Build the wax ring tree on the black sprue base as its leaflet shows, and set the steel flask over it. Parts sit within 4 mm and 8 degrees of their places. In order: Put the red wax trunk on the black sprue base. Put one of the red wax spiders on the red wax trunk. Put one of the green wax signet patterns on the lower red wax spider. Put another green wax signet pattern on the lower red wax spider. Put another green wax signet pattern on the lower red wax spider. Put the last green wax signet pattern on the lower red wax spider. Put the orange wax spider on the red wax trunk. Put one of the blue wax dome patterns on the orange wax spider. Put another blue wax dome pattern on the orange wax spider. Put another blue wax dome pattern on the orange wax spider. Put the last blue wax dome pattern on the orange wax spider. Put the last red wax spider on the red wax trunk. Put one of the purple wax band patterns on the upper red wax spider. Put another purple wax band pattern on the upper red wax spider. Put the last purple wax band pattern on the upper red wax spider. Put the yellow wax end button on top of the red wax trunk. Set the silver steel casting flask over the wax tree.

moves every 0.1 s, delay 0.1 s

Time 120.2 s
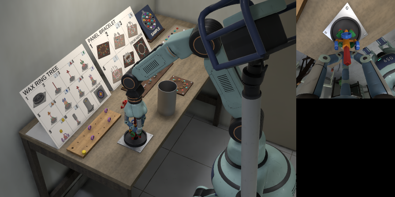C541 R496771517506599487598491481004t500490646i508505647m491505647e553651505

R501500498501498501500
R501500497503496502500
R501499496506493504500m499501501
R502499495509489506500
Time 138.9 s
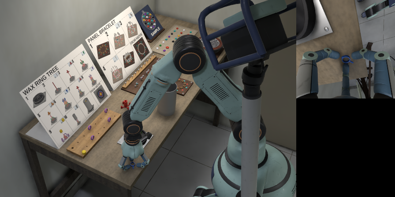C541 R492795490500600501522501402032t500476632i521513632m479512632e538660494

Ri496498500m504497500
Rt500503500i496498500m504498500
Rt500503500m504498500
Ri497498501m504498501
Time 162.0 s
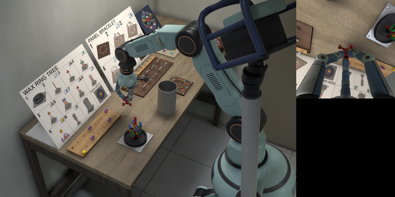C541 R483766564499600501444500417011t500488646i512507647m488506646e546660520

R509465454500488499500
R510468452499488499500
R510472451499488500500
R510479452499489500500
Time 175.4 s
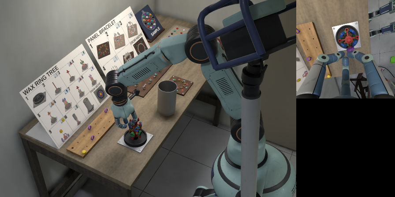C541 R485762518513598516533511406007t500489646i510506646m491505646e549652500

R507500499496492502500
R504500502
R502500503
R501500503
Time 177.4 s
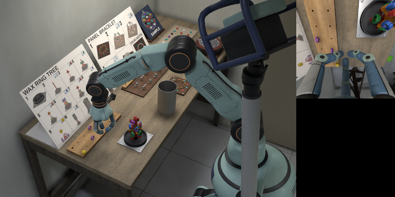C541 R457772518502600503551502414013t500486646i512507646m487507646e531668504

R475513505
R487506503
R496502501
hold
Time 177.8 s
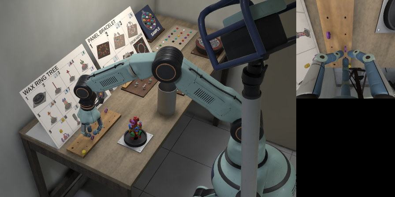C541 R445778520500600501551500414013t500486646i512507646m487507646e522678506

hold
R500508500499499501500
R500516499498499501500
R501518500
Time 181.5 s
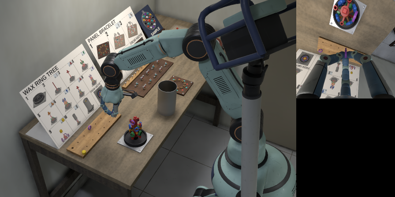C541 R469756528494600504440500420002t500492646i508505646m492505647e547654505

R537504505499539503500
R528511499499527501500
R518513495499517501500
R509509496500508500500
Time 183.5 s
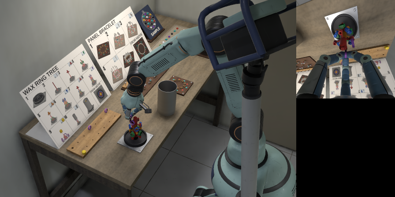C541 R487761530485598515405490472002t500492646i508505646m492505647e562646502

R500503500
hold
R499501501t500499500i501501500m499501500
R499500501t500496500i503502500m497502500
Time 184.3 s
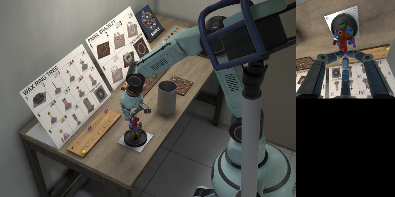C541 R486762530486598514404491472011t500487646i512507646m488507647e561647502

R496500505491502491500
R498501505487503488500
R500501505485504486500t500501500m501500500
R501501505485504487500i499500500m502499499
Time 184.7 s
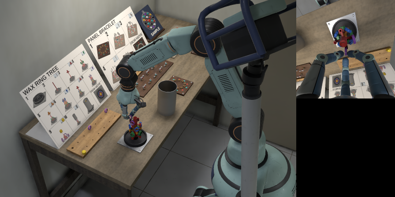C541 R486762531501600499403501477012t500486646i512507646m488507647e554651506

R501501506487504489500t500502500i498499500m502499500
R503501506492502493500t500501500i499500500m501499500
R504501506496500497500t500501500i499499500m501499500
R504501505499497499500
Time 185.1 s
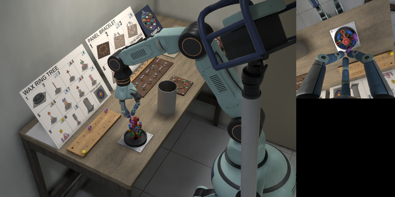C541 R487762533515597483403511480009t500488646i511506646m489506647e546657512

R502500504501494500500i501500500
R495500498503487502500i499500500
R489499492505481505500
R490499489506481506500
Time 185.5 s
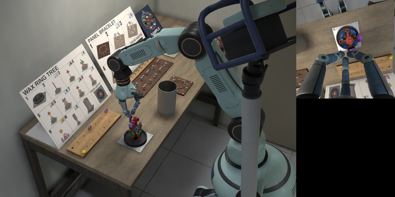C541 R486762534515598487406510466008t500488646i511506646m490505646e545657512

R495499489505485506500
R500500493502492504500
R502500497
R503500498
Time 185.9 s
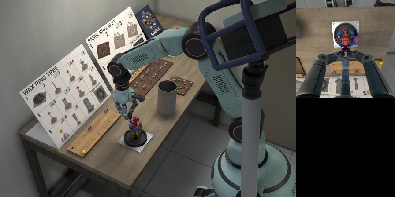C541 R485762530510599494413506450007t500488646i510506646m490505646e548655508

R502500498
R502500499
R501500500
hold
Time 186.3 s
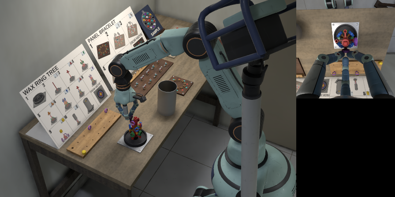C541 R485762530510599494413506451007t500488646i510506646m490505646e548654508

hold
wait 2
R495495503
R489490505500501500500t500497500i503501500m497502500
R484492506501507500500
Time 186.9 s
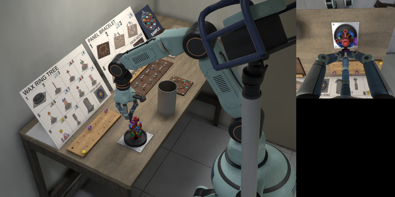C541 R485761530510599494413506451007t500488646i510506646m490505646e548654508

R480497506502515500500
R473506506503526500500
R467515505504536501500
R462520505505542502500
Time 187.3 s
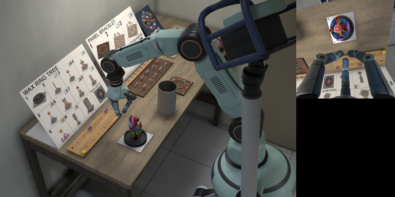C541 R476760533509599495404507471013t500485646i512507646m487507646e543659510

R460521506505544502500
R460522506504546503500
R460522506503546503500
R462521506503544503500
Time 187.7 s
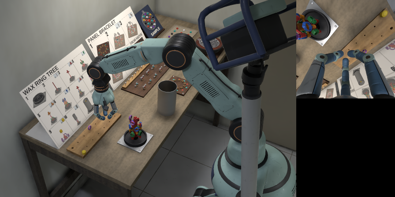C541 R459769535505600498407505535013t500485646i513507646m487507646e531670512

R464520505503540504500
R473515504502531504500
R482510503501521503500
R491505501500511502500
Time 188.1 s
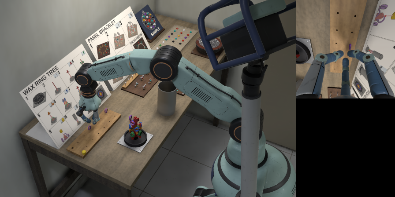C541 R444777538501600500441500581013t500485646i513507646m487507646e521683514

hold
hold
hold
R500507500501500499500
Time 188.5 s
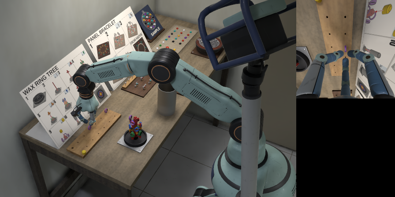C541 R442778538499600500449499586013t500485646i513507646m487507646e520685514

R500515500502500499500
R499518499
R500516499
R500510500
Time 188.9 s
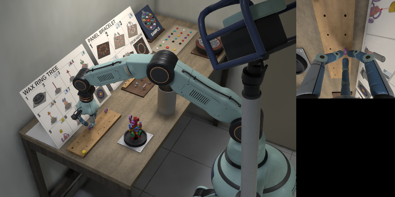C541 R442783538500600502449498586013t500485646i513507646m487507646e518688514

hold
hold
Rt500505500i496498500m504498500
hold
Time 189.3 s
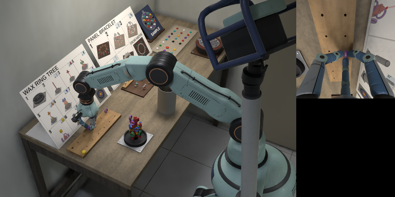C541 R442786538500600502449498586013t500486646i513507646m487507646e518689514

R500500501t500505500i496498500m504498500
Rt500505500i496498500m504498500
Rt500505500i496498500m504498500
Rt500501499i499499499m501499499
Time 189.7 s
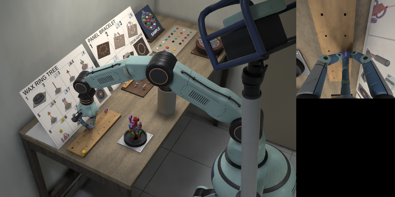C541 R442786538500600502449498586003t500491647i509505647m491505647e518689514

hold
hold
R501500500
R501500501
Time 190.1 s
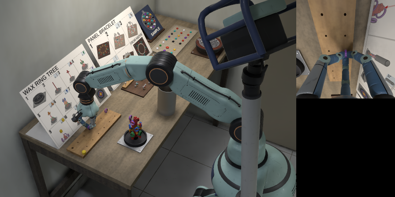C541 R442786538500600502449498586003t500491646i508505646m491505646e518689514

hold
hold
R500500501
hold
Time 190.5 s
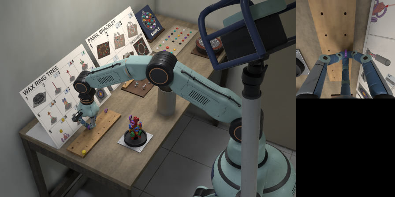C541 R442786538500600502449498586003t500492646i508505646m491505646e518689514

hold
Ri499500500
hold
hold
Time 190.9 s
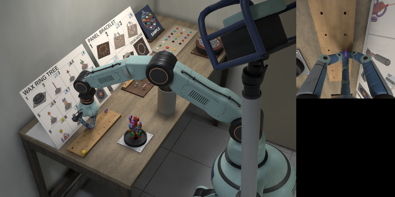C541 R442786539500600502449498586003t500492646i508505646m491505646e518689514

R500495500
R501488500
R502480499
R505475499500501499500
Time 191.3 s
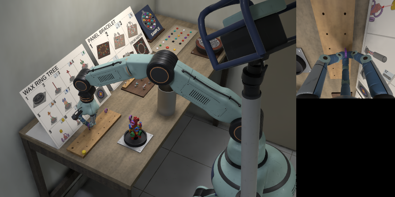C541 R442782539500600502449498586002t500492646i508505646m491505646e519687514

R516471498500502499500
R529469497501504499500
R539467496501505499500
R543466495501505499500
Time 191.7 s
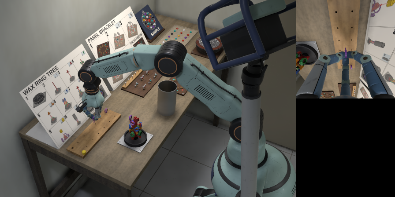C541 R451770538501600503453497588002t500492646i508505646m491505646e525676513

R545466494501506498500
R545466494501506498500
R545466495501506498500
R545469495501506498500
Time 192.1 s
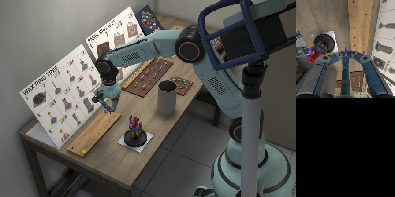C541 R470755535502600505460496592002t500492646i508505646m491505646e542659508

R548480494501506498500
R551494494501506498500
R544510495500505498500
R532521496500504498500
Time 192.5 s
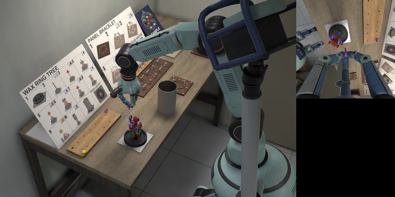C541 R491749533504600507468495595002t500492646i508505646m491505646e560647504

R516524498500503499500
R505521500
R501513501
hold
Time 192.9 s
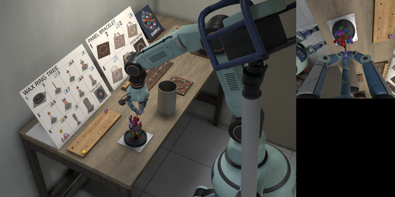C541 R498757532505600506471495596002t500492646i508505646m491505646e562646503

hold
hold
R500500498503501498500
R500500497507501496500
R499501497508501495500
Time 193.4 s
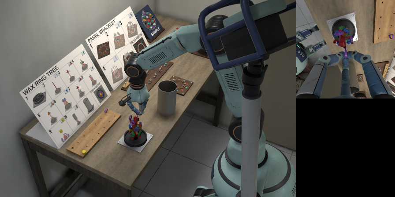C541 R498758532506600508472494596002t500492646i508505646m491505646e561647503

R500501498507501495500
R500502498506500497500
R499503498505500498500
R500504499
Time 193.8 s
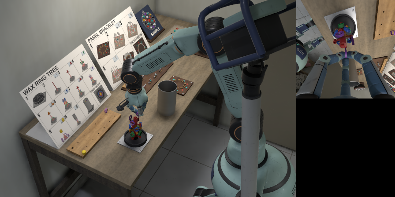C541 R498759532512598518472486595002t500492646i508505646m491505646e559648502

R500505500
R500504500
hold
hold
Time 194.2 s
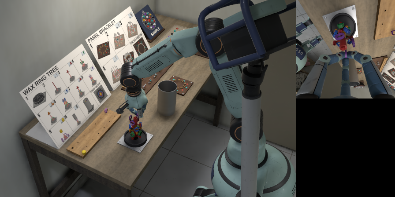C541 R498761531513597521472484595002t500492646i508505646m491505646e557648502

hold
R500502500
R500503500
R500502501t500499500i501500500m500501500
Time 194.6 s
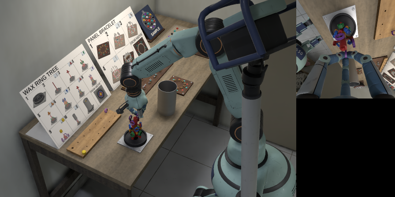C541 R498761531513597521472484595002t500492646i508505646m491505646e557648502

R501501501t500496500i503501500m498501500
Rt500495500i504502500m496502500
R501500501
R501500502498500501500
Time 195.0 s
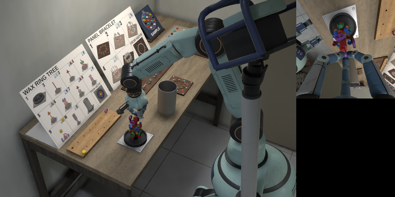C541 R498762532513597521472484595007t500488646i510506646m490506646e557648502

R502500502496501503500
R504500503493501506500
R505500504489501509500
R505500503485502512500
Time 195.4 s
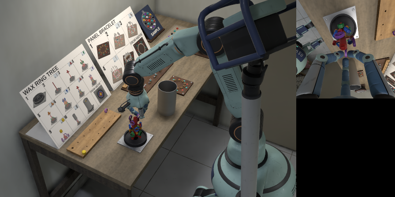C541 R499762532509599515474488596012t500487646i512507646m488507646e559647503

R505500502482503515500m501500500
R505500501484504515500i499499500
R506501501488504513500t500502500i498499500m502499500
R506501498493502508500t500501500i499500500m501500500
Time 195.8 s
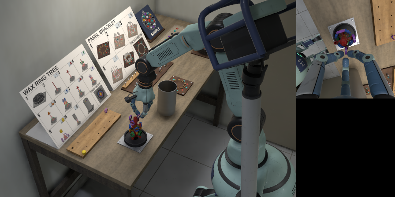C541 R500762532489599491479506597011t500486646i512507646m488507646e566645505

R506500496497500504500i499500500
R505500496499497501500i499499500m501499500
R504500498500494500500
R499500504502487497500
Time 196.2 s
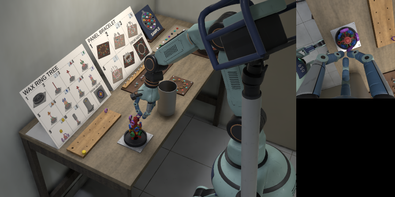C541 R503762531481597485478511597009t500488646i510506646m489507646e569644504

R493500510505481495500i499499499
R488500510507482494500
R489500506506486495500
R493499500504492498500
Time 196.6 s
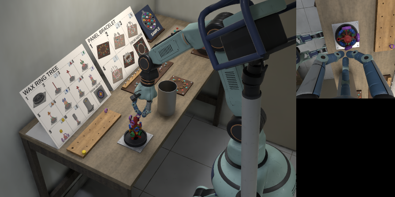C541 R501762534490599487457507590007t500488646i509505646m490506646e564646506

R496500497
R498500497500499500500
R498500497
hold
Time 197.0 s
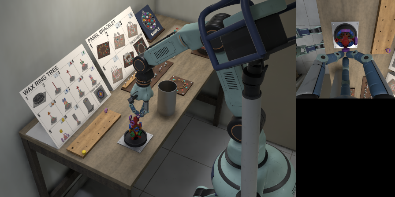C541 R499762534493599490451505587007t500488646i509505646m490506646e563647507

hold
hold
hold
hold
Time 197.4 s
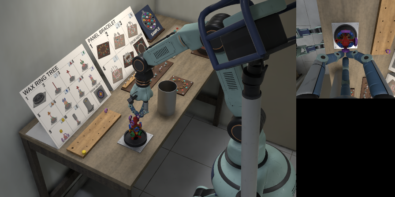C541 R498762533493599490450506587007t500488646i509505646m490506646e562647506

R503494506
R505489512
R501491517501500500500i501501501
R493498522501500499500t500499500i502502501m498501500
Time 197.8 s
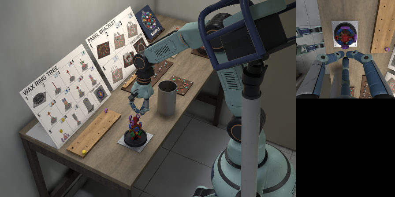C541 R499760535493599490450505587007t500488646i509505646m490506646e564646506

R483508530502500498500t500498501i503502501
R475516538503500498500m498502500
R469520541503500498500i502501500
R464521539503499499500t500499500
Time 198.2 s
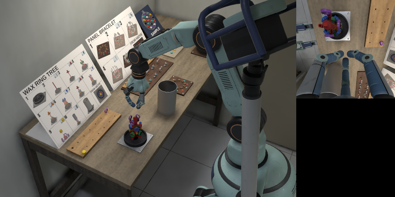C541 R493762548495600492450504587011t500486647i512507647m488507646e556651513

R458522532504499499500
R452522523504500499500
R450521516504500499500
R452520512504500499500
